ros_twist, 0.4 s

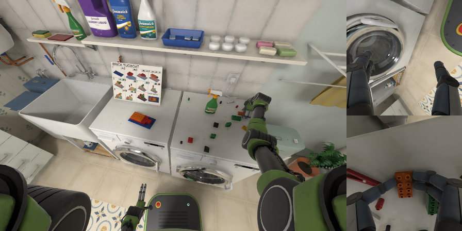R 707 -561 851, -1 0 -100, -95 30 1, 31, tips 0 -24 130, 12 24 130, -12 24 130. L 202 220 512, 72 0 -69, -69 0 -72, 126, tips 0 75 145, 12 -74 147, -12 -74 147. Base. Head 0 52. Camera 108 -1 1595, 62 0 -78, 0 -100 0

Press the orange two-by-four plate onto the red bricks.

right_twist: {linear: {x: 0.000, y: 0.000, z: 0.000}, angular: {x: 0.00, y: 0.00, z: 0.00}}
right_gripper: {position: 0.009}
right_thumb: {thumb_x: 0.000, thumb_y: 0.031, thumb_z: 0.000}
right_index: {index_x: 0.000, index_y: -0.029, index_z: 0.002}
right_middle: {middle_x: 0.000, middle_y: -0.030, middle_z: 0.000}
left_twist: {linear: {x: 0.000, y: 0.000, z: 0.000}, angular: {x: 0.00, y: 0.00, z: 0.00}}
left_gripper: {position: 0.126}
left_thumb: {thumb_x: 0.000, thumb_y: 0.000, thumb_z: 0.000}
left_index: {index_x: 0.000, index_y: 0.000, index_z: 0.000}
left_middle: {middle_x: 0.000, middle_y: 0.000, middle_z: 0.000}
cmd_vel: {linear: {x: 0.000, y: 0.000}, angular: {z: 0.000}}
head: {pan: 0.00, tilt: 0.00}
